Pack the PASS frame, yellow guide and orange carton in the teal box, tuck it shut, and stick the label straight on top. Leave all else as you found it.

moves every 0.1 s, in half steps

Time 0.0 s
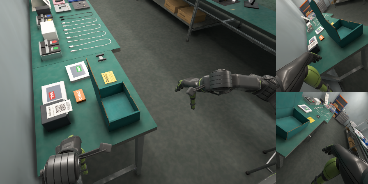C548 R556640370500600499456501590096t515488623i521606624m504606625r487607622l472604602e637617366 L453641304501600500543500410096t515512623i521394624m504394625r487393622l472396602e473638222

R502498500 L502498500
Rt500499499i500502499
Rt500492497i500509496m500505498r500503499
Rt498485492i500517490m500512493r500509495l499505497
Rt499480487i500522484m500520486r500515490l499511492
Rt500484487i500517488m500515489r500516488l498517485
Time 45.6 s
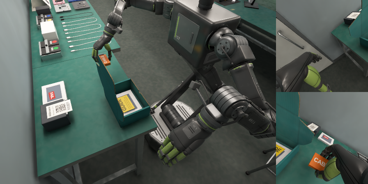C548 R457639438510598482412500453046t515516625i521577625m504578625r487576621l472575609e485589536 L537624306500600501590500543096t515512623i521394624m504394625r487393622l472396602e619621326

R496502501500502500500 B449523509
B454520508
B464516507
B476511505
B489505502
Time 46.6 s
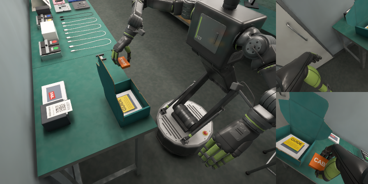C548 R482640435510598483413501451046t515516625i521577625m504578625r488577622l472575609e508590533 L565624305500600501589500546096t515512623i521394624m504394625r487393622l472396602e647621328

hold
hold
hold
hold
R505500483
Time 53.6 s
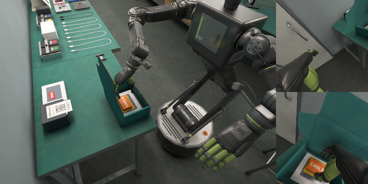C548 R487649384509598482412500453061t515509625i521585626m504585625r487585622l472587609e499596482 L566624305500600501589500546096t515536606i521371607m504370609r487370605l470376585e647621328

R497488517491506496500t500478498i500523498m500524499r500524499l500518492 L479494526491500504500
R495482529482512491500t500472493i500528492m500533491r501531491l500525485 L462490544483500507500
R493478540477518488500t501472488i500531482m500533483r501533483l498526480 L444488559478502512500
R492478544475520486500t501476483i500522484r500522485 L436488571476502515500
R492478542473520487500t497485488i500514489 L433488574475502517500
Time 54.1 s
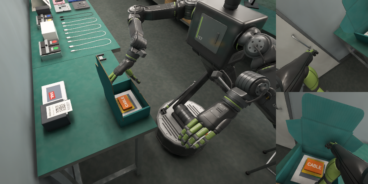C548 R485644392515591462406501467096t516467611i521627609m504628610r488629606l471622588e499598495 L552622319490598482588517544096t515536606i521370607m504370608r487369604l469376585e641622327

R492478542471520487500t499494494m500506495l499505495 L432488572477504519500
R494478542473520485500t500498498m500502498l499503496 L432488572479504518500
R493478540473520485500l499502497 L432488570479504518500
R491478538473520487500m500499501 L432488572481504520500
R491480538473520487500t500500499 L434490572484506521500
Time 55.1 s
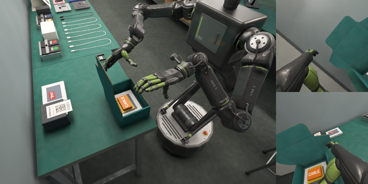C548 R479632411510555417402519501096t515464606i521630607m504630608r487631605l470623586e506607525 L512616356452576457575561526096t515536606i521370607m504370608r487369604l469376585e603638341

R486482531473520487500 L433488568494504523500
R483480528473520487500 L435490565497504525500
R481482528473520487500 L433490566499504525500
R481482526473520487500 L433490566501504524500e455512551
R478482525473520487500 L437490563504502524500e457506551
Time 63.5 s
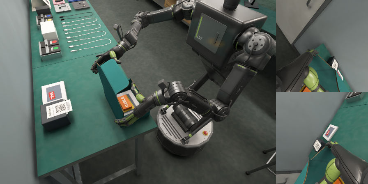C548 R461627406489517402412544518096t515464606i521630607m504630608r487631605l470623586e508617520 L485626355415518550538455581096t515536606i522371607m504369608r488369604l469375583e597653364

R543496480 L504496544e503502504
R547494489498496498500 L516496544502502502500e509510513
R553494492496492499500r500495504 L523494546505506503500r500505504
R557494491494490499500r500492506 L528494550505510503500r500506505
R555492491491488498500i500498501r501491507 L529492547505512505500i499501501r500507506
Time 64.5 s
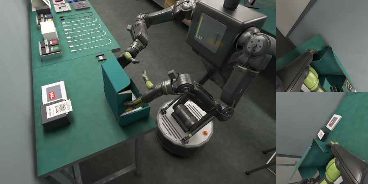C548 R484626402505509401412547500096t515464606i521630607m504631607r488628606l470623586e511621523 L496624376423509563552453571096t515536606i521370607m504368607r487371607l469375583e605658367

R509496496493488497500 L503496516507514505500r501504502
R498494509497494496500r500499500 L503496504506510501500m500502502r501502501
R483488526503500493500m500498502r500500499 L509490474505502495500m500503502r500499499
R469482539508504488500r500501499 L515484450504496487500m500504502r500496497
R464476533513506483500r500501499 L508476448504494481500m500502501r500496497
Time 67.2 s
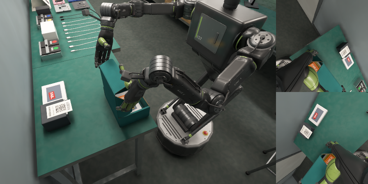C548 R462611401518536408454586524096t515464606i521630607m504630608r488630605l470623586e499593504 L482610360438536570508414551096t515536606i521370607m504369608r488369604l469375583e573619350

R516496464l500501498 L484498532e491490504
R518496464l500502498 L484500532l500501501e491490504
R524498475502500498500 L492500534502500498500r500501501e496490501
R532500488503500493500l499503497 L504500534503500495500r500503502e498496500
R543506502504500489500r499498501 L523506534507500493500m499503502
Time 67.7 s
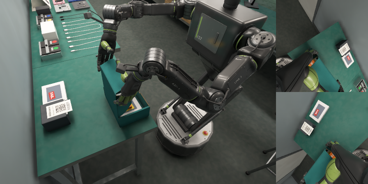C548 R466611393518537409455586526096t515464606i521630607m504632606r488633603l470624585e498592498 L479610367438537569506414551096t515536606i521370607m505366606r488367603l469375584e571617350

R552512515503498485500m499497503 L539512535510502488500r500504502
R552520519503498483500m498496504r499497502 L545518534512502486500m498506505r500504502e515518495
R550526517505498483500 L543522533512502488500m498507505r500504502e524516485
R548530515503498483500m498494505 L542528531512502490500m497509506e529516480
R548532515501500485500r500497502 L542532529512502490500m497510506r500503502e529518482
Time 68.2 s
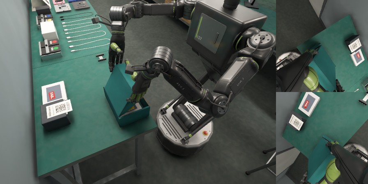C548 R479617399523541412466589532096t515464606i521630607m505634606r487632604l469625583e499594503 L490616375443541571494412547096t515536606i522370607m506365605r488369604l469375584e577620346

R545536514500500490500m497493505 L540536529m497511507e528526488
R541538513m497492505r500497502 L536538528507502497500m497512507r500503503
R534532510m497491505 L529536525m498512507
R525518505m497490505r500497503 L520524519i497499500m498513507r500502502
R506490497m498489506 L503494507i497499499
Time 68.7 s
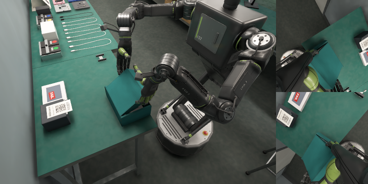C548 R486625403524542412469589534096t515464606i522630607m504634606r487631604l469625583e500599509 L499625379445542572491411545096t515536606i523372608m504367607r487370605l469375584e584627344

R486464492i499500501m498489506 L489468494m498513506
R473456499m499489506r501497502 L484458481i497497498e486464488
R470460512m499490505r501499501 L490460469r500499499e498460478
R470466526496500501500r501501499 L500466459503500506500i501500500m499508503r500498498e510470476
R473474538496500503500i500500499r500502498 L512472455501500506500m500504501
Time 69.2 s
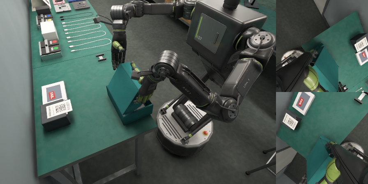C548 R479616405525540412470590533096t515464606i521630608m502623612r488629606l469625583e500595509 L496616372445541573492410544096t515536606i520369606m502379613r487370605l469375584e582618340

R478482543495500505500m501505497r500502498 L522480455499500506500m501494497
R485486539495500505500m502507496 L523486463497500507500m502491496
R494492523499500504500m502507496 L514492479m501492497
Lm501496498
R500498500500500500500
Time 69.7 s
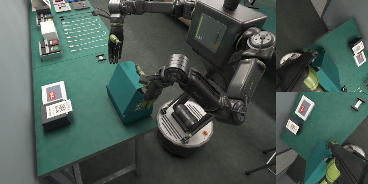C548 R475614413523539411466589530096t515464606i521630607m504630608r488631605l469625583e501594515 L500613364443539572495411545096t515536606i521370607m504371609r487369604l469375583e587618336

L502498500
hold
R504498501
hold
hold
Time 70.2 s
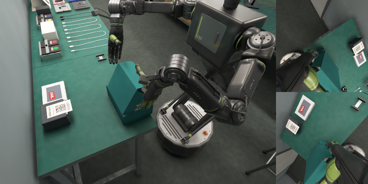C548 R475614413524539411467589530096t515464606i521630607m504630608r488631605l469625583e501594515 L500613364443539572495411545096t515536606i521370607m504370608r487369604l469375583e587618336

hold
hold
hold
R500498502 L502498502
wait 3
R499500506501494506500t500507507i500488510m500488510r500488510l503490511 L500498502494506501500t500492507i500512510m500511510r500512510l503509510
R496504513504486511500t500512510 L499498504488512502500t500488510m500512510
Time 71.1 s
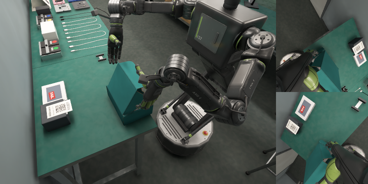C548 R475614414524540412464589530096t515465608i521627609m504628611r488628607l470623586e501594516 L500613364445541573496412546096t515535608i521372609m504372611r487372607l470377586e587617336

R494508520507480517500i500489509m500488509r500488509l502491509 L498496509482518503500t500489509i500513510m500512510r500512509
R490510522508476521500t500508506i500488508m500488508r500487508l500490509 L498494511478522502500t500492505i500513508m500513508r500512508l500509508e489470494
R490510522508474521500t500505503i500488507m500488507r500488507l500489508 L496494513476524503500t500495503i500513508m500513507r500511507l500510508e492462489
R492508522508474521500t500504502i500487506m500488505r500488505l500490507 L498492511476524503500t500496502i500512506m500513504r500511505l500511508e493468493
R492508520508472523500t500504502i500488504m500488502r500488502l500491506 L498494511476524503500t500496502i500513504m500512502r500512502l500510506
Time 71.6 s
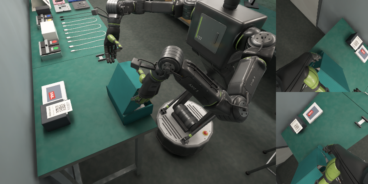C548 R472617420535551421443578525096t515479618i521607623m504607625r488607621l472605601e502594518 L499613367458554573509423563096t515521618i521394624m504394625r487392621l472393601e584610335

R491508518508472523500t500506503i500491502m500489501r500489501l500493504 L496494513474524503500t500494503i500511502m500511501r500511501l500509505
R493508518508474523500t500508504i500490501m500487500r500488500l500494503 L497494515474524503500t500492504i500513500m500513500r500513500
R493506518508474523500t500510504i500487500m500488500r500488500l501496502 L497496515476524503500t500490505i500509500m500510500r500511500
R495506517508472523500t500511503i500488500m500488500r500488500 L497496515476524503500t500490503i500503500m500505500r500506500l500502501
R495506515508474523500t500509502i500488500m500488500r500488500 L497494515476524503500t500490502i500502500m500502500r500503500
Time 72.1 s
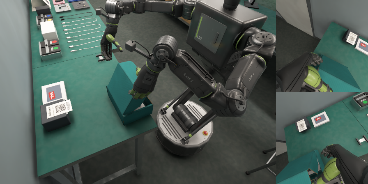C548 R469621425541565436422562512081t515491624i521588625m504588625r488587622l472597606e502594520 L498613370473570566527440575083t515509624i521410626m504410625r487410621l472402606e580605337

R497506515508474521500t500511501i500487500m500488500r500488500l500491503 L497494517476524503500t500491501l500492496
R495506515508474521500t500513500i500488500m500488500r500488500l500490503 L496496519476522503500i500499500l500499500
R495506515508474523500t500511500i500488500m500488500r500488500l500491502 L496494521476524504500t500491501i500504500m500504500l500498499
R497506515508474523500t500510500i500488500m499488500r500488500l500486500 L496494521474524505500t500498499i500501500m500501500l500502501
R496506513508474523500t500511500i500489500m499489500r500493500l500488500 L496496523474524503500t500499499l500508504
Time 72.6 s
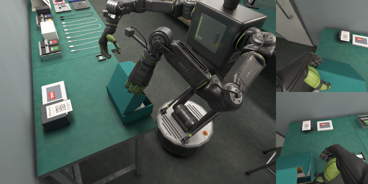C548 R467624430541578452410544495045t515508625i521569625m504568625r488568622l473583609e503594522 L496613375485584552546459579068t515496625i521413626m504413625r487411621l472400605e576600339

R496506513508472523500t500511500i500495500m500495500r500495500l500489500 L497496525476524503500t500500499l500507503
R497506515508472523500t500512500i500496500m500497500r500496500l500488500 L495494525476524503500t500494500i500503500m500501500l500508503
R497504515508474521500t500512500l500489500 L495496527476524503500t501481500i500510500m500505500
R497506515508474521500t500513500l500495500 L495496527476524503500t500499500i500499500m500499500l500503501
R498506513508474523500t500505499i500497499m500498499l500497500 L495496527476524503500l501502501
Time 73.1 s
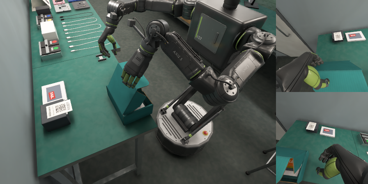C548 R465626435533589468407526473020t515527625i521561625m504562625r488562622l473565609e504594525 L495613381493594533565479573054t516486625i521418626m504415625r487411621l472410609e571596343

R498506513508474523500t501515495i500492497m500495498 L495496527476524503500
R499506515508472523500t500505499i500498500m500499500 L497496527476524503500l500499500
R497508515508472523500t501513497i500496499m500498500 L497496527476524504500
R497508515508474521500t502518494i500492497m501496498 L497496527476524504500
R499508515508474521500t500495502i500505501m500502501 L497496525476524503500
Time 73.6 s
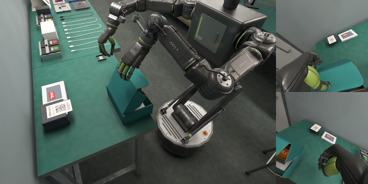C548 R463629439521596481412510453002t516540622i521555624m504559625r488562622l473564609e506594529 L493612388496599514579495561067t515494624i521412626m504412625r487411621l473409609e567592347

R499506515506476521500t499489504m500504501 L498498521478522502500
R500504512505480517500 L499498516482516501500
R501502508504486511500 L502498512488512502500
R500500502503494506500 L503498504494506501500
R502498500 L502498500498502500500
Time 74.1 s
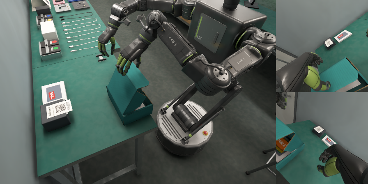C548 R462631443509599489421500438014t515533625i521561625m504561625r488562622l473564609e508595532 L492612392496600497588505547068t515494624i521412626m504412625r487411621l472409609e565590349

hold
hold
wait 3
R504496497 L506498497
hold
hold
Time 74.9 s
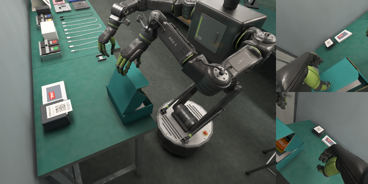C548 R462631442509599489421500438014t515533625i521561625m504561625r488562622l473564609e508595532 L492612392495600497588505547068t515494624i521412626m504412625r487411621l472409609e565590349

R504498499
hold
L502500502e500496500
L505518503e500504500
Re500496502 L505536505500502500500
L509546504
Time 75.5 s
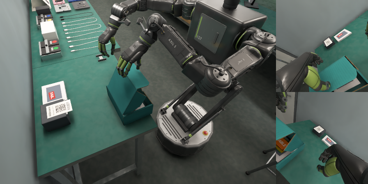C548 R462631442509599489421500438014t515533625i521561625m504561625r488562622l473564609e508594532 L492617392496600497588505546068t515494624i521412626m504412625r487411621l472409609e565592349

L513544506
L520544508
L525542512500502502500
L527540513497502505500
L527540511494500509500
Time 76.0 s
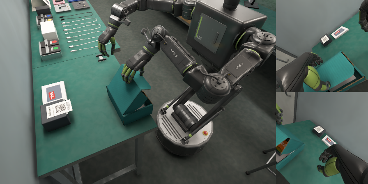C548 R462631442509599489421500438014t515533625i521561625m504561625r488562622l473564609e508594532 L497629395494600497589507545068t515495624i521412626m504412625r487411621l472409609e568600347

L522544508491498518500
L515548503490500522500
L500546498492500514500e509522496
L486544490497500505500
L486546490497500507500
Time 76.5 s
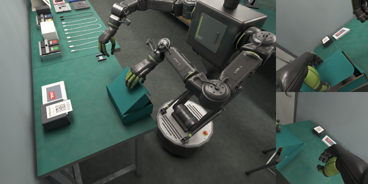C548 R462631442509599489421500438014t515533625i521561625m504561625r488562622l473564609e508594532 L498641396481598490587521545070t515497624i521411626m504411625r487411621l472409609e570606346

L495548495494500513500t500497500
L506542499490500520500m499501500
L515534503488500523500t500493500i500502500r500505500l500505501
L513520504493500516500t500490500i500504500m500503500
hold
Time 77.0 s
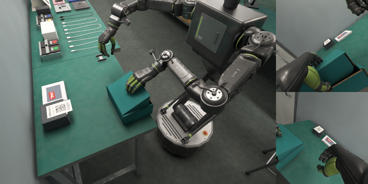C548 R462631442509599489421500438014t515533625i521561625m504561625r488562622l473564609e508594532 L498650396465592483582539542070t515495624i521410625m504410625r487413621l473414610e573614346

Lt500494500i500506500m500505500r500501500
Li500504500m500503500r500501500
L504502501t500496500i500503500m500502500
L509498517t500499500i500501500m500501500e486496513
L515494534501500496500t500501500i500499500m500499500r500499500l500499500
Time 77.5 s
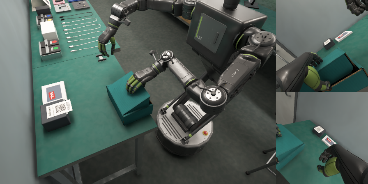C548 R462631442509599489421500438014t515533625i521561625m504561625r488562622l473564609e508594532 L498650396465592483582539542068t515493624i521410625m504410625r487414621l473414610e572614347

L520490539506500487500t500503500i500498500m500498500r500498500
L521490535512500477500t501502500r500498500
L523494522515500471500l500499500
L521496512516500468500
L517502505516500468500l500499500
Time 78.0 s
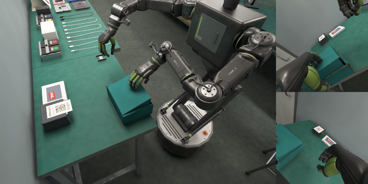C548 R462631442509599489421500438014t515533625i521561625m504561625r488562622l473564609e508594532 L504648405485598492588517545075t515496624i521407625m504405625r487411621l473412610e569613351

L515510503517500470500m500504500
L511518504510500480500e500502502
L507526503504500491500i500502500m500505500
L504528499
L506526499i500501500
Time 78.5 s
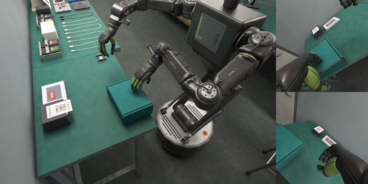C548 R462631442509599489421500438014t515533625i521561625m504561625r488562622l473564609e508594532 L506653406500600500589500546072t515496624i521409625m504407625r487411621l473412610e569615351

L504516499
Lm501502501
hold
hold
L504490499t500487500i500514500m500513501r500513500l500509500
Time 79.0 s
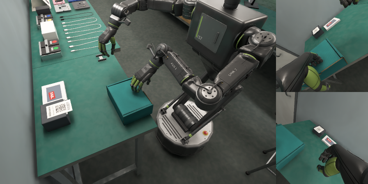C548 R462631442509599489421500438014t515533625i521561625m504561625r488562622l473564609e508594532 L506655406498600499589502546072t515496624i521410625m504408624r487411621l473412610e570616351

L504470499
L497450494500500500500t500488500i500513500m500512500r500512500l500508499
L489444486497500505500t500499500i500501500m500500499r500503500
L470458469494502513500t501495500i500502500m500501500r500502500l500503500e499472486
L450476452490502522500t500497500i500503500m500504500e506476480
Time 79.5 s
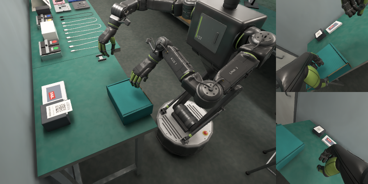C548 R462631442509599489421500438014t515533625i521561625m504561625r488562622l473564609e508594532 L503645403495600497589506545046t515483624i521423625m504420625r487425621l473423609e568610350

L440490442487502527500m500504500
L435496439487502529500m500505500
L437500439487502529500t500496500i500501500m500501500
L442498444487502527500t500499500m500502500
L455498458490502522500t500496500i500502500
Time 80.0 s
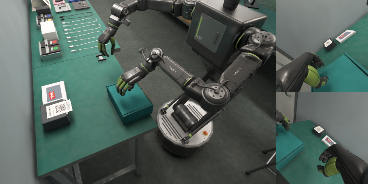C548 R462631442509599489421500438014t515533625i521561625m504561625r488562622l473564609e508594532 L486643388473595487586530542037t515479624i521427625m504426625r487426621l473424610e572610345

L470500471493502516500t500502500i500499500e503498495
L487500484496500509500t500502500e500496498
hold
hold
hold
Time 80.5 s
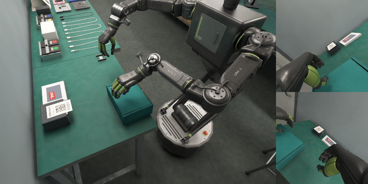C548 R462631442509599489421500438014t515533625i521561625m504561625r488562622l473564609e508594532 L480643382463591482582541539038t515480624i521426625m504427625r487426621l473424610e573609345

B502497500
B508487501
L500498500 B516473502
B523461504
B527455504
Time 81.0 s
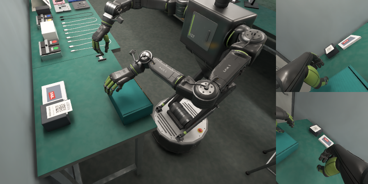C548 R450631448509599490422500438014t515533625i521561625m504561625r488562622l473564609e497594538 L468643389463591482582541540038t515480624i521426625m504427625r487426621l473424610e563609351

B528453504
B526457503
B520465503
B513477502
hold
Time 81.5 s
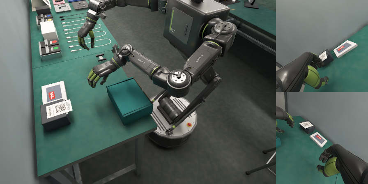C548 R430631459509599489423501437014t515533625i521561625m504561625r488562622l473564609e475594549 L449644399464592482582540541038t515480624i521426625m504427625r487426621l473424610e544609363

hold
hold
hold
hold
hold
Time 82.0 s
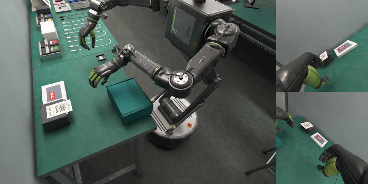C548 R432631458509599490422501437014t515533625i521561625m504561625r488562622l473564609e475594549 L450643399464591482582540541038t515480624i521426625m504427625r487426621l473424610e544609363

hold
hold
hold
hold
R502498500 L485498487497500505500
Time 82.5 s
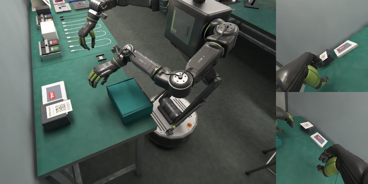C548 R432631458509599490423500437014t515533625i521561625m504561625r488562622l473564609e475594549 L450643398463591482581541541038t515480624i521426625m504427625r487426621l473424610e544609363

L466500470494500511500
L450500452492500520500
L439498438490500524500e499508504
L434498433491498528500e492508512
L437496437493496528500
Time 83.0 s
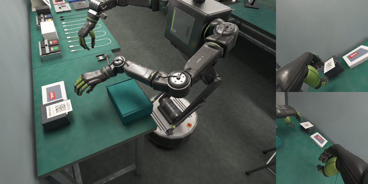C548 R431631458509599490423500437014t515533625i521561625m504561625r488562622l473564609e475594549 L433643383446580474571559538038t515480624i521426625m504427625r487426621l473424610e543611364

L453498454496496521500
L470496469497496517500
L487496484
hold
hold
hold
